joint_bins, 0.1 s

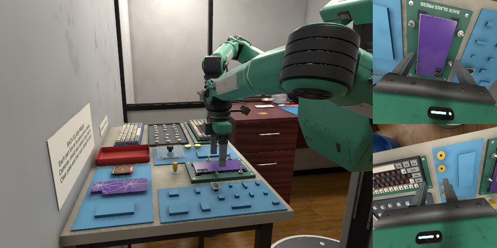R joints 132 51 -123 124 -68 78 -118, 458 -236 117, 0 0 -100, -2 100 0, 36. L joints 111 18 -107 107 107 -75 84, 499 2 57, 0 0 -100, -2 100 0, 90. Torso joints 463. Base. Camera 692 735 377, -12 -95 -27, -99 13 -1

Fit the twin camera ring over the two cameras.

128 128 128 128 128 128 128 84 128 134 127 130 127 127 124 208 128 128 128 128
